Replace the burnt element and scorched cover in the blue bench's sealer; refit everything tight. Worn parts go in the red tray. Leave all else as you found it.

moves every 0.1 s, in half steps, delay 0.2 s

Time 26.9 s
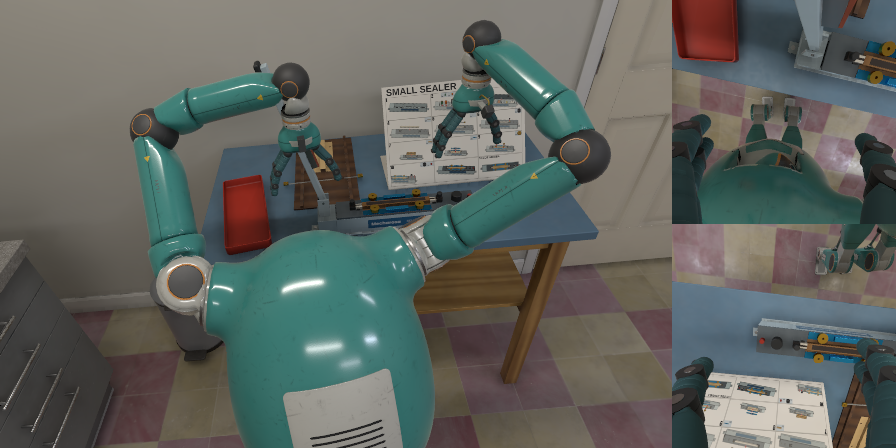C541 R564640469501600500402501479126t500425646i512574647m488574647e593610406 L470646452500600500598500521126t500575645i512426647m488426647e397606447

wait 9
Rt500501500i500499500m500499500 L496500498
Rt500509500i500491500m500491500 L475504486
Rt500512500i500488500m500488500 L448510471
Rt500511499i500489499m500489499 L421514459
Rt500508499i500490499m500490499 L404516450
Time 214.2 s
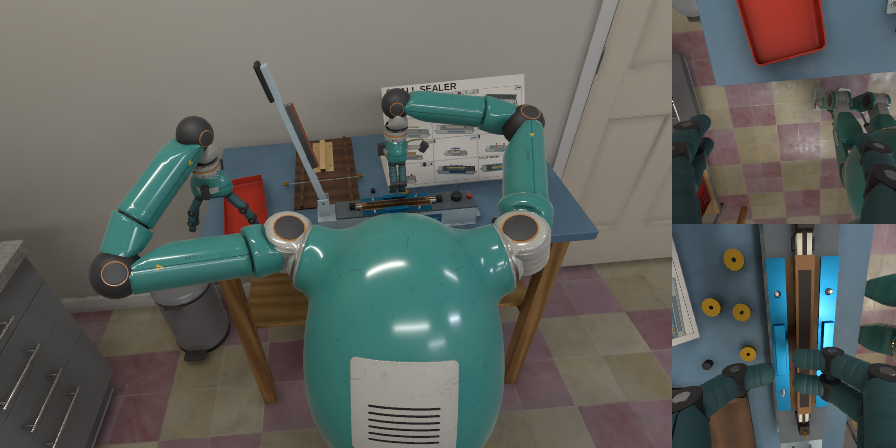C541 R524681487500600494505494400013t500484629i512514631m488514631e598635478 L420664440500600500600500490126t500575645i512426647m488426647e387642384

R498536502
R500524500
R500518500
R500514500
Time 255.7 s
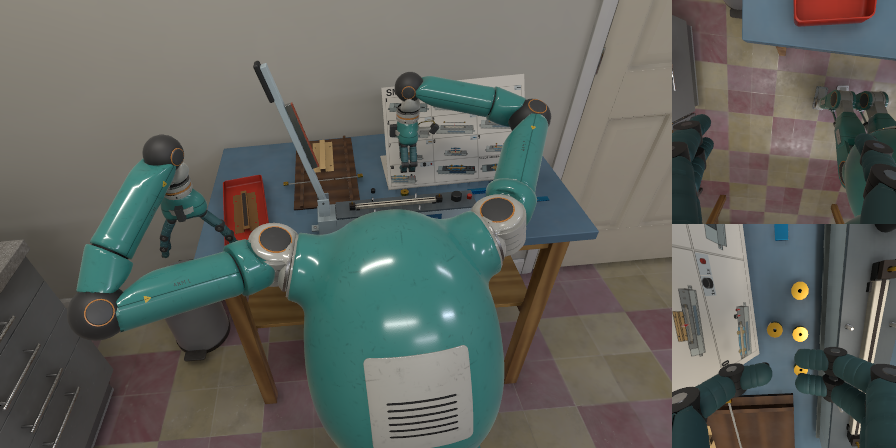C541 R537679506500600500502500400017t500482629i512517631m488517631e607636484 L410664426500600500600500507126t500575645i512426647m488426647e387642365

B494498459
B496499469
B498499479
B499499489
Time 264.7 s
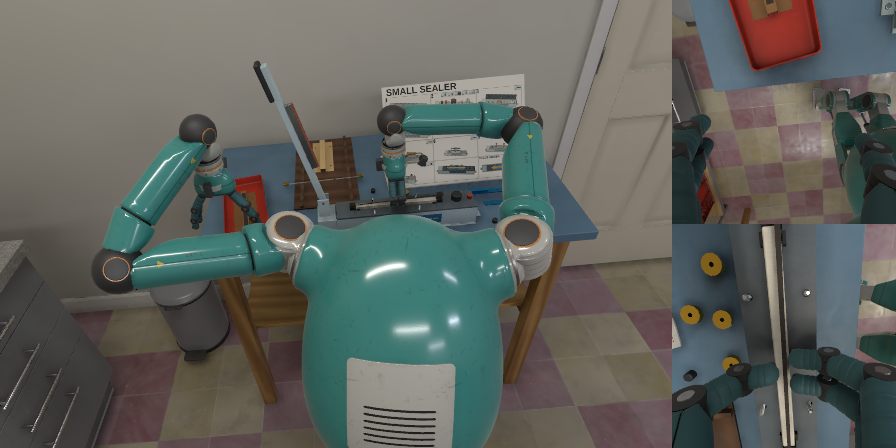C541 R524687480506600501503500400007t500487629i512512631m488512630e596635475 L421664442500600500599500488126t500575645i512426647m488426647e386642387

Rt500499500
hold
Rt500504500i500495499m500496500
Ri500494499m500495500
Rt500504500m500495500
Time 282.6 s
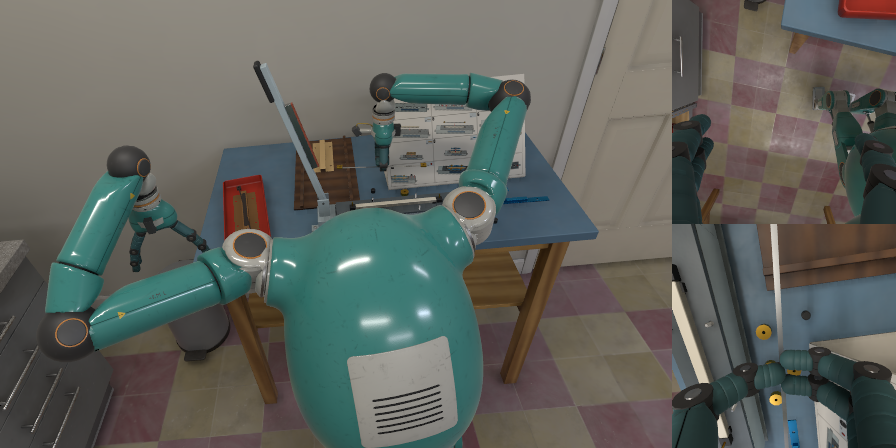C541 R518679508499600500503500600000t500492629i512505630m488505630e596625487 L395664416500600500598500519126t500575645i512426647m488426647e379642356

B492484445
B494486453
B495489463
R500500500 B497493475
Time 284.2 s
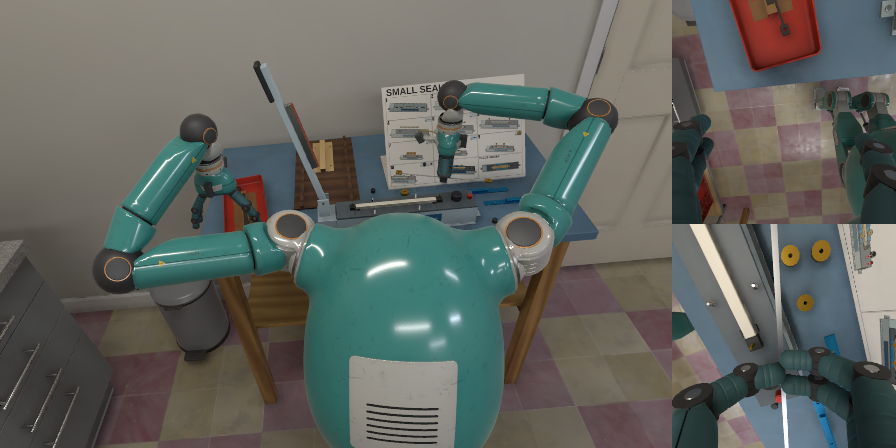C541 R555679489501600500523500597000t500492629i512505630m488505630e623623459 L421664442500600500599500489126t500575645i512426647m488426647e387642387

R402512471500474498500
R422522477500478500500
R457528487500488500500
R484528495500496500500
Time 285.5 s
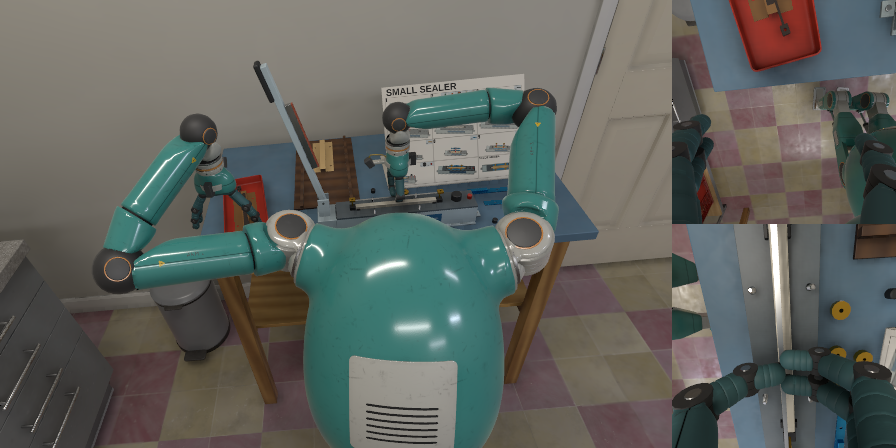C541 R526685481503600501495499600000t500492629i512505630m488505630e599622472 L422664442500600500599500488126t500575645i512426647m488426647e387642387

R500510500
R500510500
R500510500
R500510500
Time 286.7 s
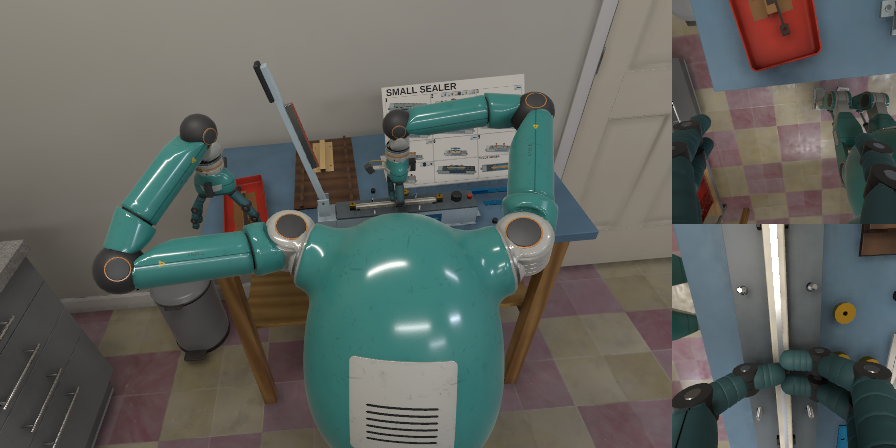C541 R525690481502600501495499600000t500492629i512505630m488505630e599625473 L422664442500600500599500488126t500575645i512426647m488426647e387642387

hold
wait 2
Rt500501500i500500499m500500499
Rt500497500i500504500m500504500
Rt500494501i500507501m500508501
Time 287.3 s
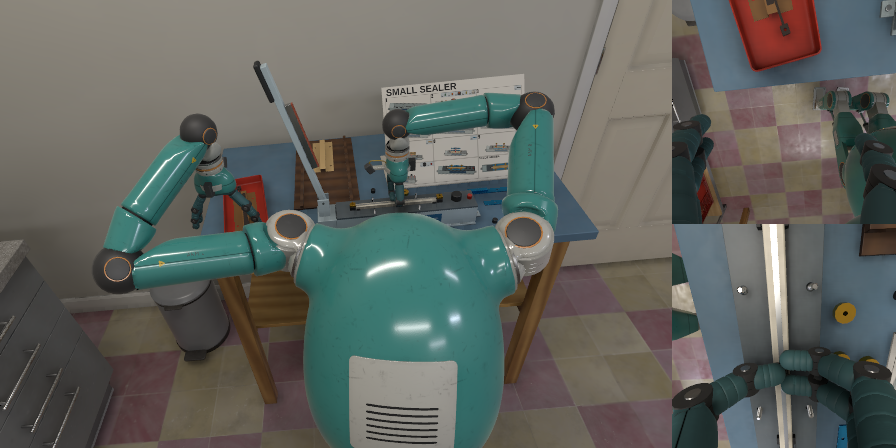C541 R525690481502600501495499600000t500492629i512505630m488505630e599625473 L421664442500600500599500488126t500575645i512426647m488426647e387642387

Rt500493501i500508501
Rt500495501i500505501
Rt500496501i500504501m500503500
Ri500501500
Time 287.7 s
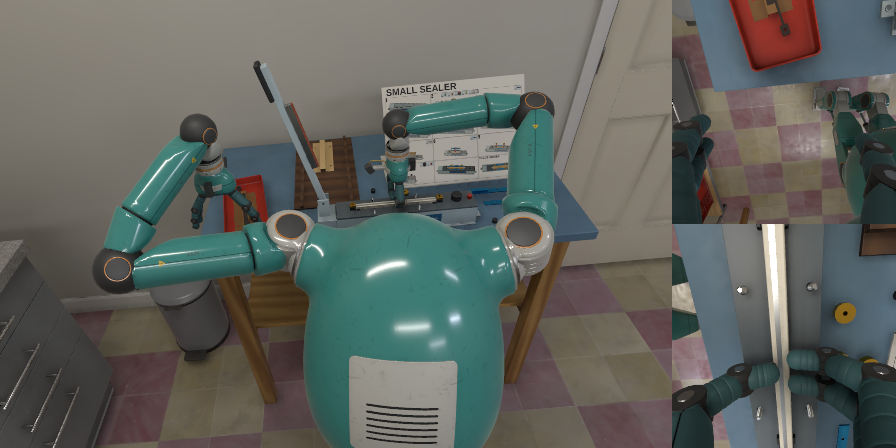C541 R525690481503600501495499600007t500487629i512512630m488511631e599625473 L421664442500600500599500488126t500575645i512426647m488426647e387642387

R500500500
R502484500500496500500
R506466498500492500500
R522464497500470502500t500501500
R542476495500444500500t500499500i500503500m500503500
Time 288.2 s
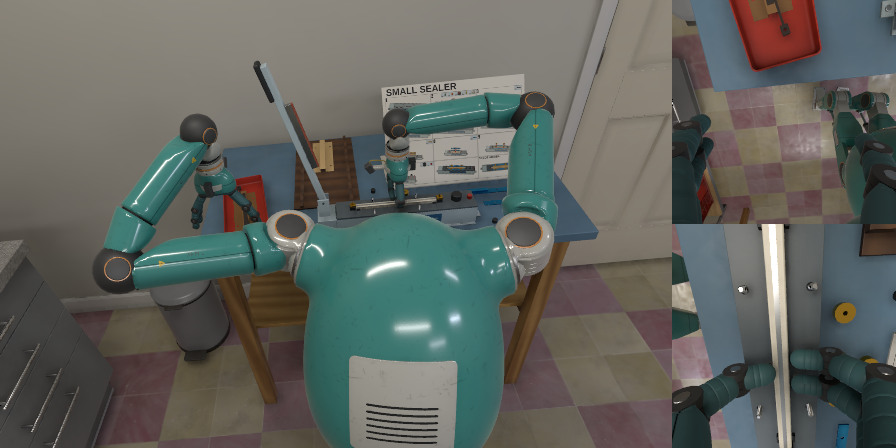C541 R526689481503600501494499600012t500484630i512513631m488513630e599625473 L421664442500600500599500488126t500575645i512426647m488426647e387642387

R560490494500418500500t500497500i500505500m500505500e559516484
R572498493498400500500e571524479
R580504493498392500500e576528473
R580506493500390500500
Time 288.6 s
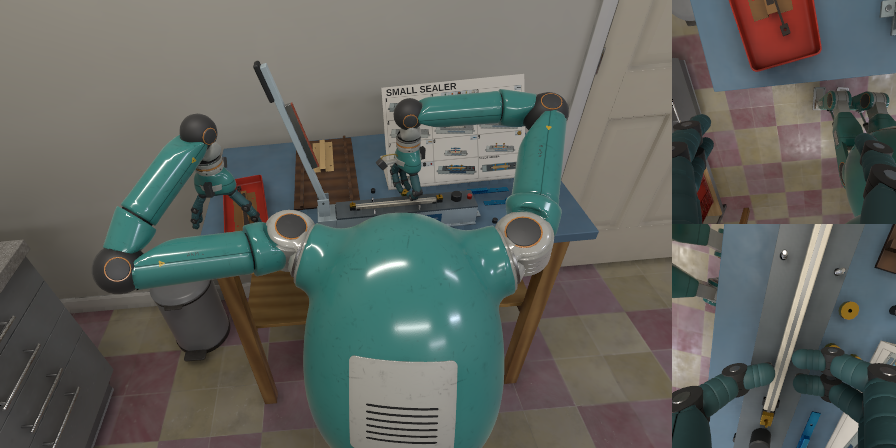C541 R534683480502600502457499590015t500483630i512516631m488516630e607625470 L421664442500600500599500488126t500575645i512426647m488426647e387642387

R580508493500390500500
R580508493500390500500
R580508493500390500500e567524451
R578506493500390498500e563518448
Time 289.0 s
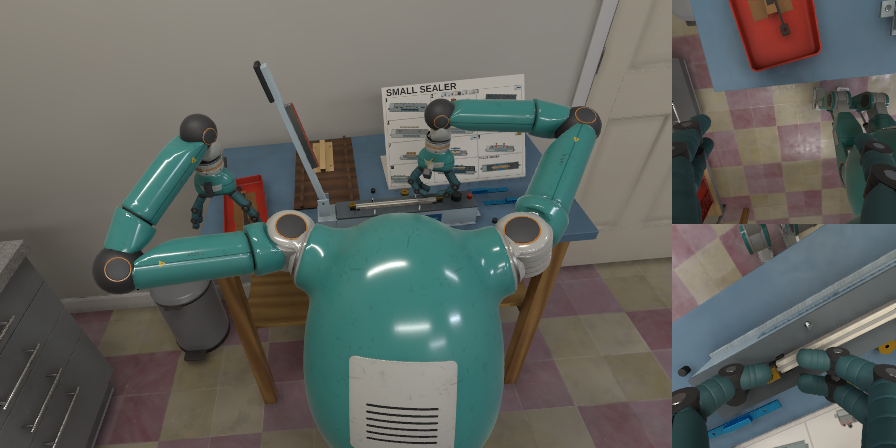C541 R551684478501600501405500531019t500481630i512518631m488518631e624632463 L421664442500600500599500488126t500575645i512426647m488426647e387642387

R576506493500392498500e557518446
R576508493500394500500e552520442
R574508493500396500500e552514436
R574508493500398500500
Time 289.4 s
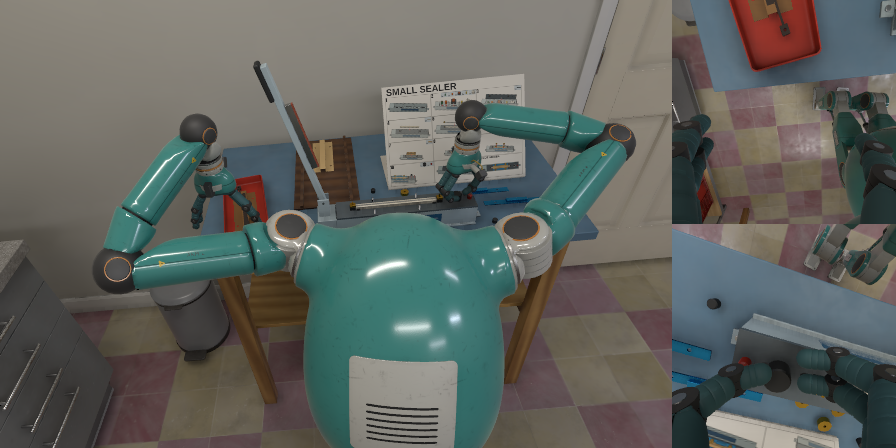C541 R568686477501600501412501452019t500481630i512518631m488518631e638637451 L422664442500600500599500488126t500575645i512426647m488426647e387642387

R568518493500402500500
R564534494502410500500
R550548495502430500500
R530554498500458500500
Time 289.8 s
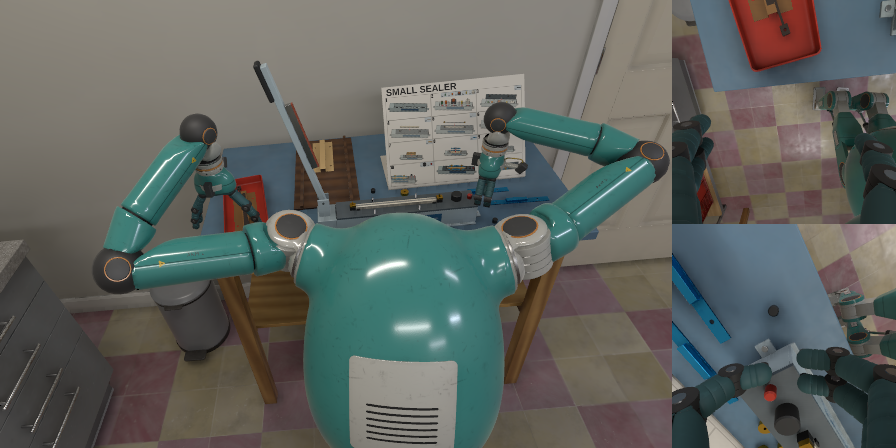C541 R584688475500600500468500405019t500481630i512518631m488518631e648640437 L422664442500600500599500488126t500575645i512426647m488426647e387642387

R512542501500480500500
R502522500
hold
R500500500
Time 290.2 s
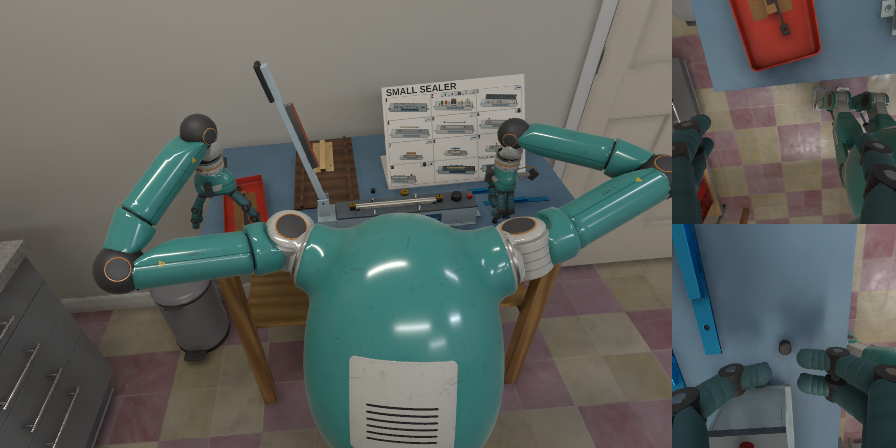C541 R591698474499600500504500400019t500481630i512518631m488518631e652643430 L422664442500600500599500489126t500575645i512426647m488426647e387642387

hold
R500508500
R502526500
R502536502
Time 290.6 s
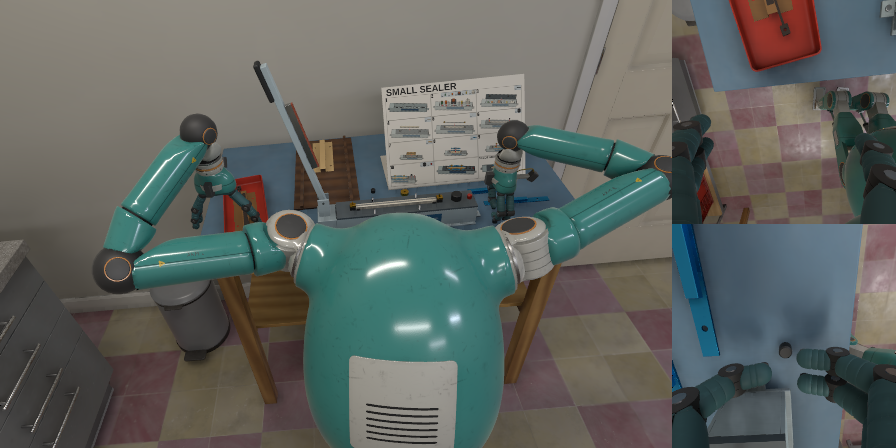C541 R591699474500600500504500400019t500481630i512518631m488518631e652643430 L422664442500600500599500488126t500575645i512426647m488426647e387642387

R502528502
R500520500
R500518498
R500514500500500498500
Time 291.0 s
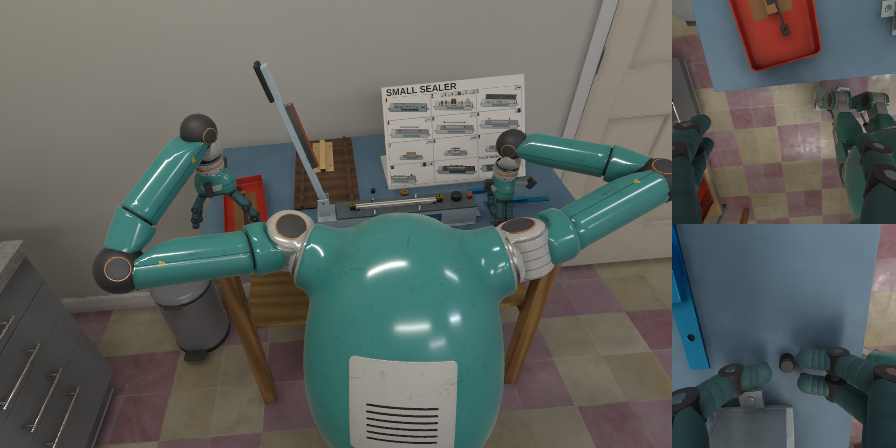C541 R591705475499600500504500400019t500481630i512518631m488518631e652645430 L422664442500600500599500488126t500575645i512426647m488426647e387642387

hold
hold
R500500500
Rt500507500i500495500m500495500
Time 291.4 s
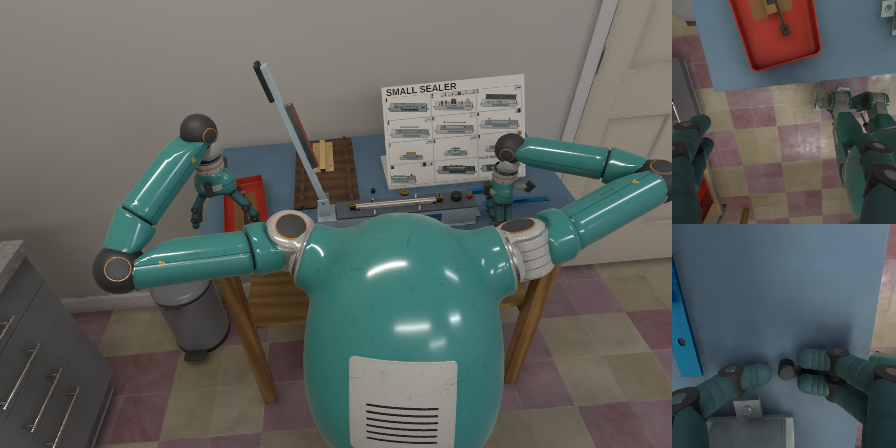C541 R591708474500600500504500400019t500481630i512518631m488518631e652646430 L421664442500600500599500488126t500575645i512426647m488426647e387642387

hold
Ri500495500m500495500
Rt500503500i500495500m500495500
Rt500502500i500495500m500495500
Rt500498500i500499500m500495500
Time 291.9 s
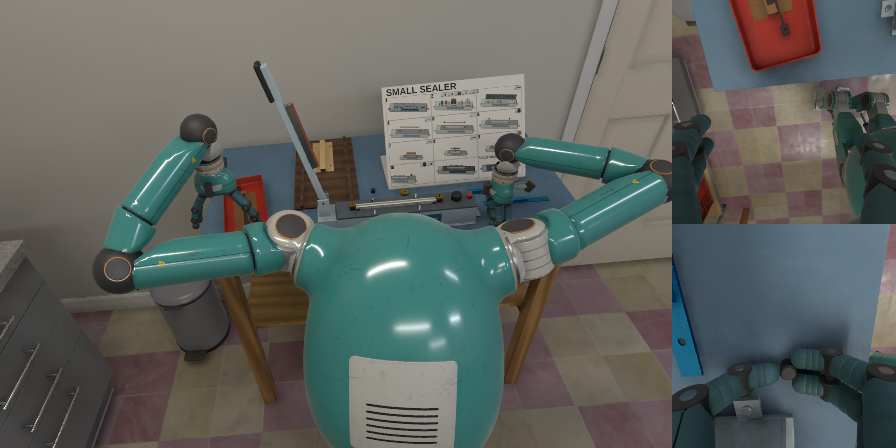C541 R591708474500600500504500400008t500488630i512513631m488513631e652646430 L421664442500600500599500488126t500575645i512426647m488426647e387642387

Rm500495500
Rt500500499i500499499m500500499
Rt500504498i500497498m500499498
Rt500503499i500497499m500500499
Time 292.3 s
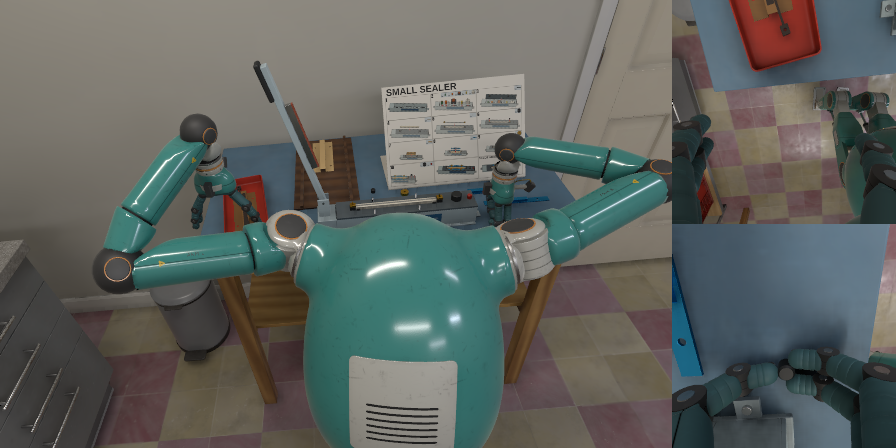C541 R591708474500600500504500400006t500486630i512512631m488508631e652646430 L421664442500600500599500488126t500575645i512426647m488426647e387642387

hold
hold
R500484500t500502499
R498464500e498482498
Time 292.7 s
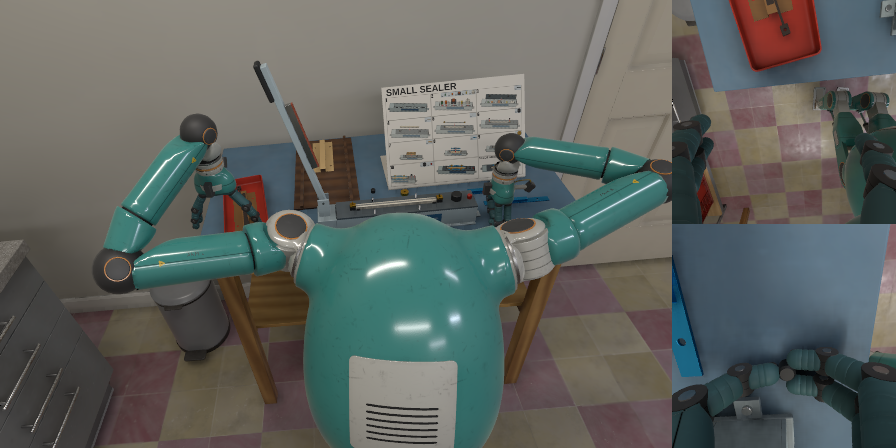C541 R591708474500600500504500400004t500488629i512510631m488509630e652646430 L421664442500600500599500488126t500575645i512426647m488426647e387642387

R490440501m500499500e494476504
R478424503
R453426509m500498499
R427440515498500502500
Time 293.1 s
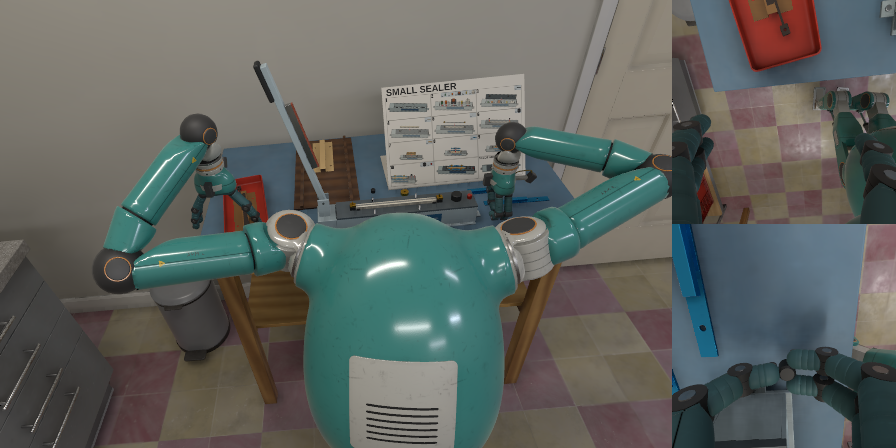C541 R590698475500600500504500400004t500488629i512510631m488509630e651643431 L422664442500600500599500488126t500575645i512426647m488426647e387642387

R407456518t500503499i500497499
R395468521496498500500e427490601
R393474521
R397476521498500500500
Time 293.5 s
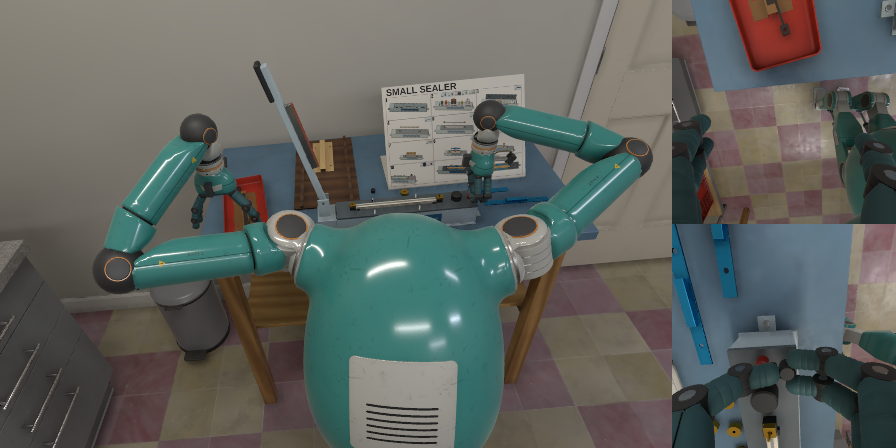C541 R573686478500600500504500400004t500488629i512510631m488509630e643642446 L422664442500600500599500488126t500575645i512426647m488426647e387642387

R417482516i500497498
R441486512
R468492506500500502500
hold
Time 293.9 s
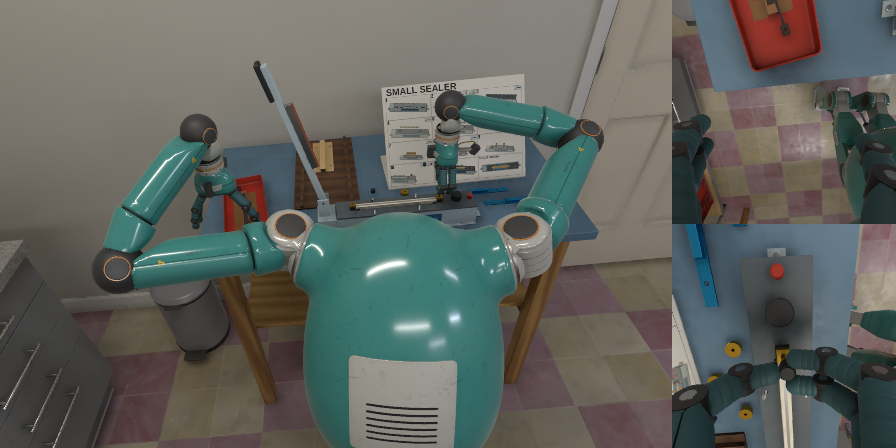C541 R553681482500600498504498400003t500489629i512510631m488509630e626639464 L421664442500600500599500488126t500575645i512426647m488426647e387641387

hold
hold
hold
R502504500
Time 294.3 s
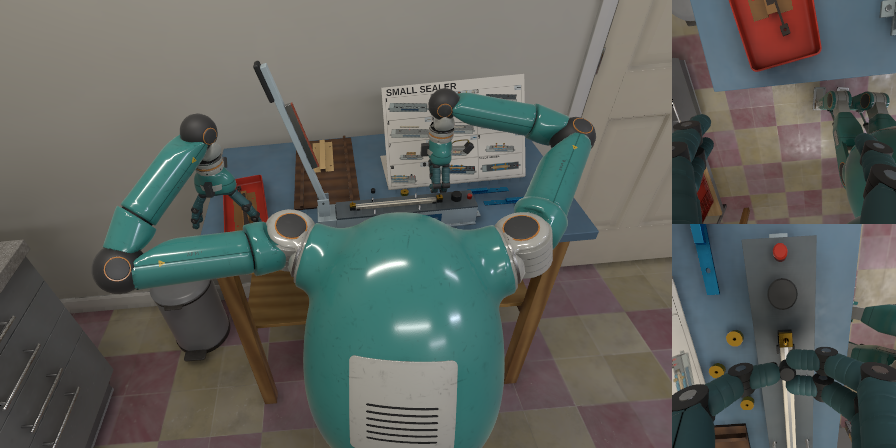C541 R551681483499600498504498400003t500489629i512510630m488509630e622639466 L422664442500600500599500488126t500575645i512426647m488426647e387641387

R506506500
R508508501502500498500
R506508502
R504508500
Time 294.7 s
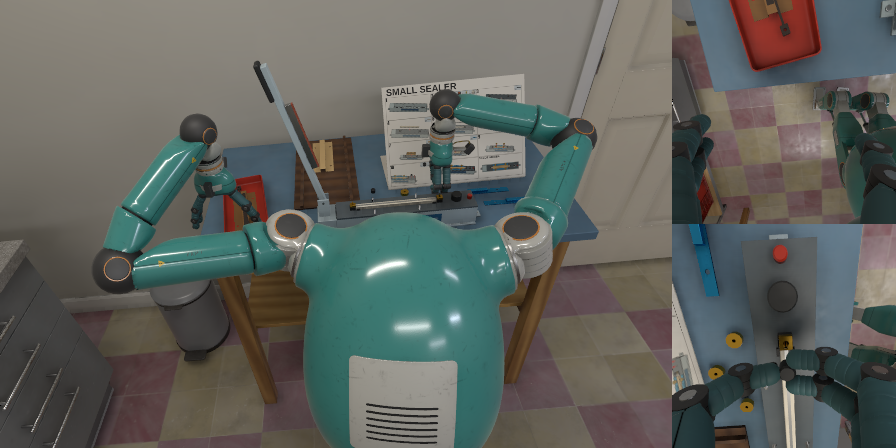C541 R551681483499600498504498400003t500489629i512510630m488509630e623639466 L421664442500600500599500488126t500575645i512426647m488426647e387642387

R506508500502500498500
R506508500
R506508500
R506508500
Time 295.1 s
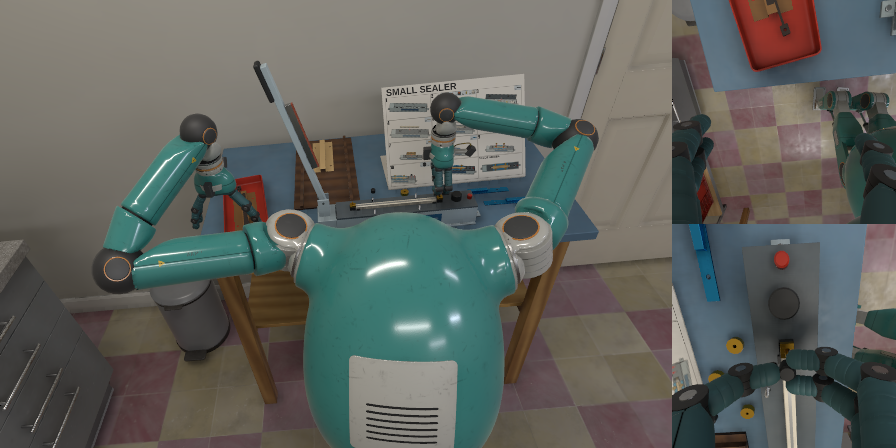C541 R553683483501600500504500400003t500489629i512510630m488509630e624640466 L421664442500600500599500488126t500575645i512426647m488426647e387642387

R506508500502500498500
R504508500
R500510500
R500510500
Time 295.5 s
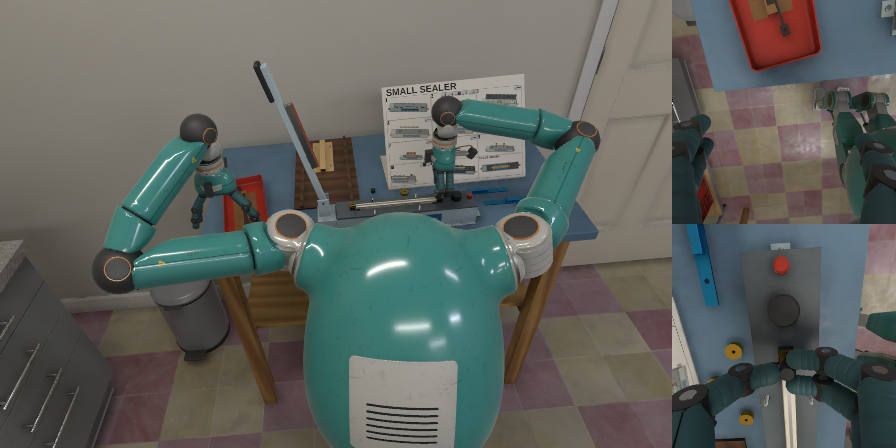C541 R554685483502600500504500400003t500489629i512510630m488509630e625641465 L422664442500600500599500488126t500575645i512426647m488426647e387642387

R500510500
R500510500e502498498
R500510500
R502506500m500499500
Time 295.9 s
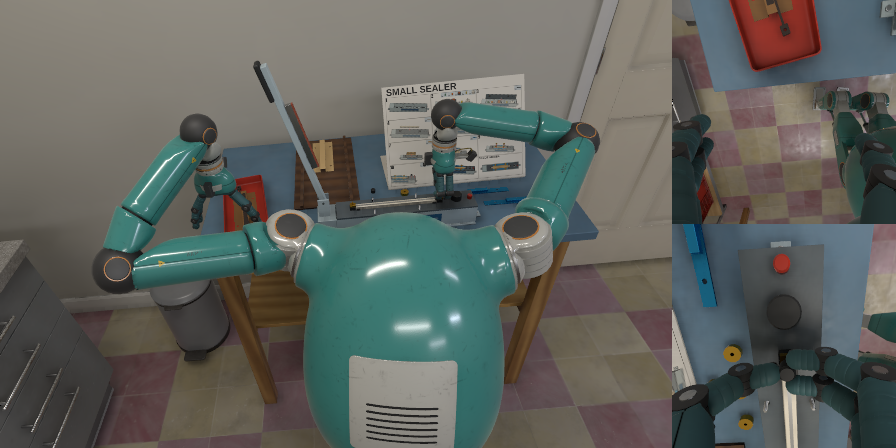C541 R554687483502600500504500400003t500489629i512510630m488508630e625642465 L421664442500600500599500488126t500575645i512426647m488426647e387641387

hold
Ri500498499
hold
hold
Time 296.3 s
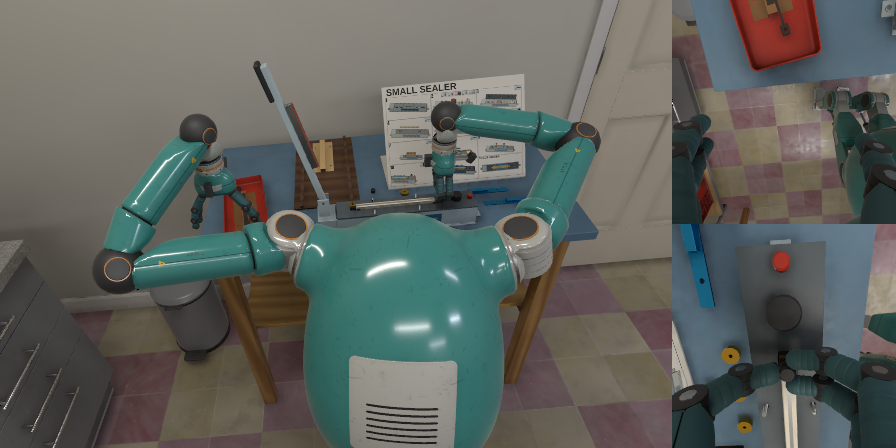C541 R554688483502600500504500400003t500489629i512510630m488509630e625642465 L421664442500600500599500488126t500575645i512426647m488426647e387642387

Rt500501500i500499500m500499500
Rt500499500i500501500m500501500
Rt500498500i500502500m500502500
Rt500496500i500504500m500504500
Rt500495500i500505500m500505500
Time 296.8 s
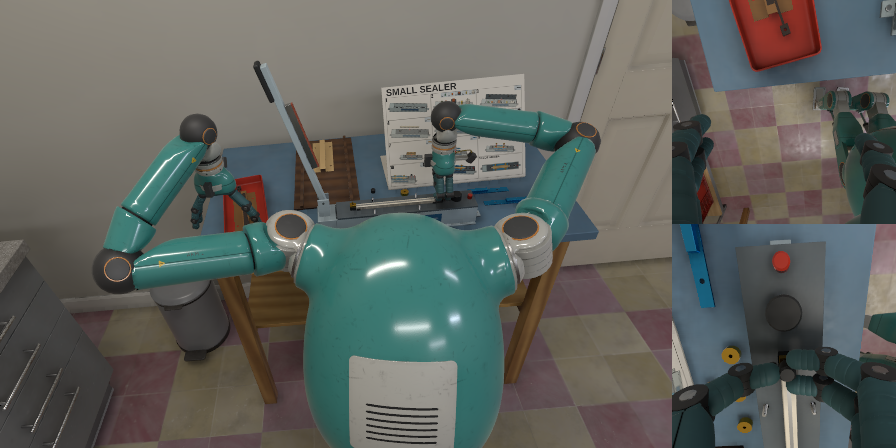C541 R554688483502600500504500400004t500488630i512510630m488509630e625642465 L421664442500600500599500488126t500575645i512426647m488426647e387642387

Rt500497500
Ri500502500
Rm500502500
hold
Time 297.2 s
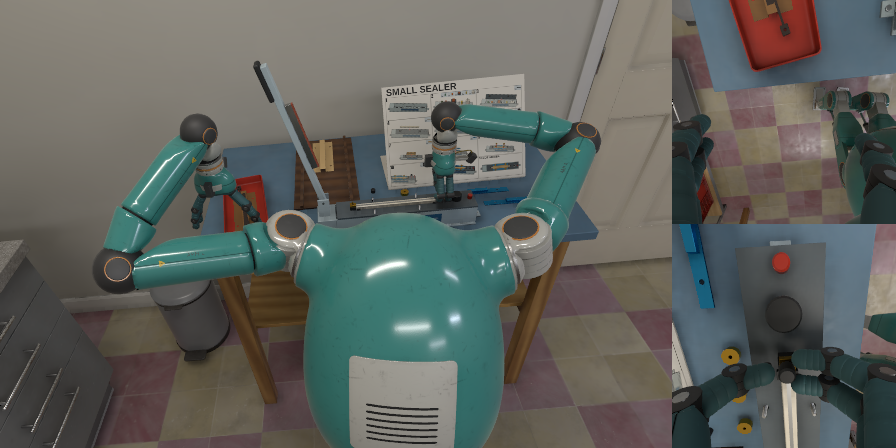C541 R554688483502600500504500400013t500483630i512515630m488514630e625642465 L422664442500600500599500488126t500575645i512426647m488426647e387642387

hold
R500492498
R500482494
R499480488500500502500
R501482482
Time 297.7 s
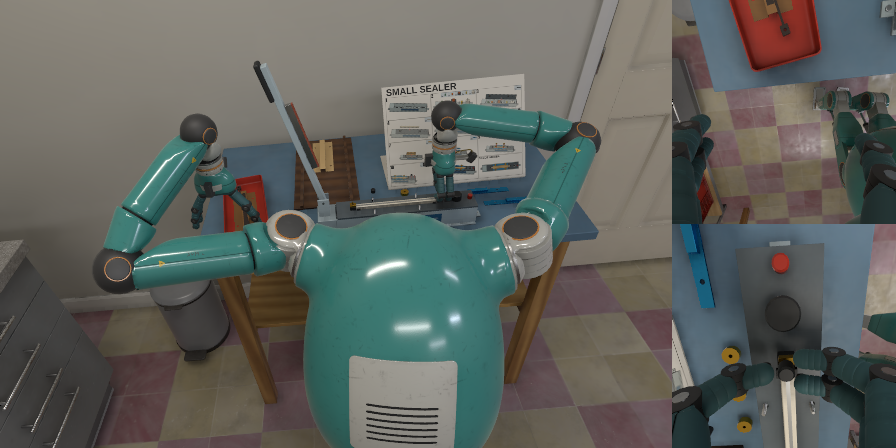C541 R554688483502600500504500400015t500483630i512515630m488515630e625641465 L422664442500600500599500488126t500575645i512426647m488426647e387642387

R501488482500500502500
R501494482498500502500
R499500488
R500504496
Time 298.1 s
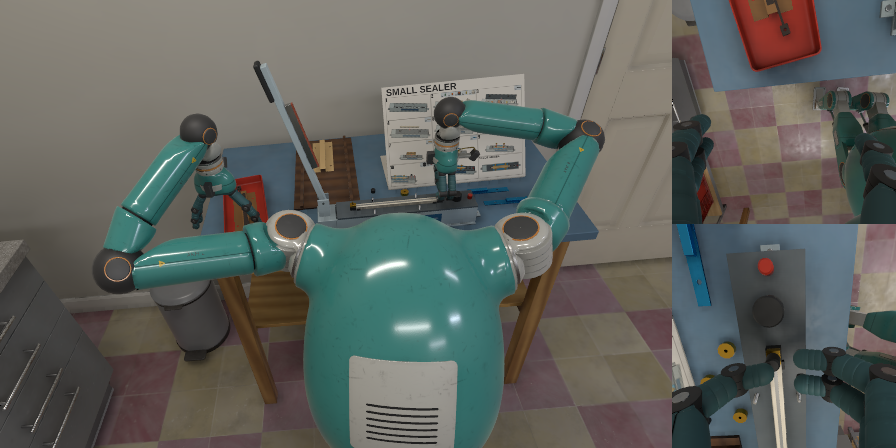C541 R554684479501600501504501400015t500483630i512515630m488515630e626639464 L422664442500600500599500488126t500575645i512426647m488426647e387642387

R500508500
R500510500
R500512500
R500514500
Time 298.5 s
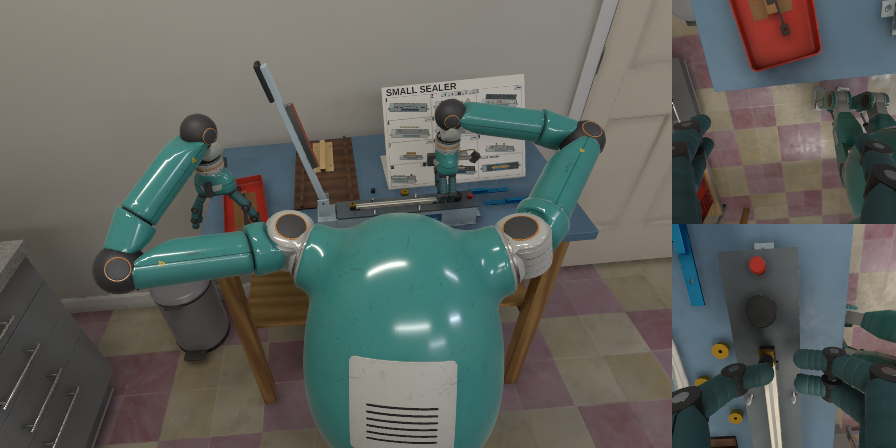C541 R554685478500600500504500400015t500483629i512515630m488515630e627640463 L421664442500600500599500488126t500575645i512426647m488426647e387642387

R500520500500500500500t500499501
R502524498
R502526496t500497504
R502528496t500496506
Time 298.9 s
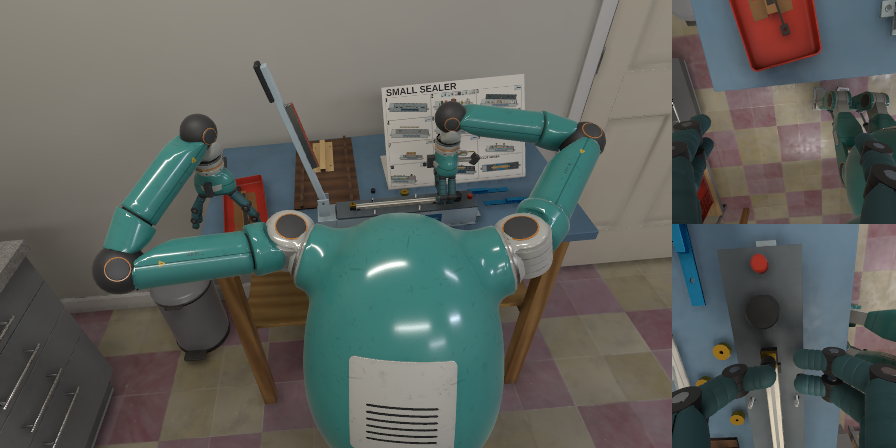C541 R554686478500600501504501400013t500485626i512515630m488515630e627641463 L421664442500600500599500488126t500575645i512426647m488426647e387642387

R502528494
Rt500495509
Rt500494510
Rt500494511
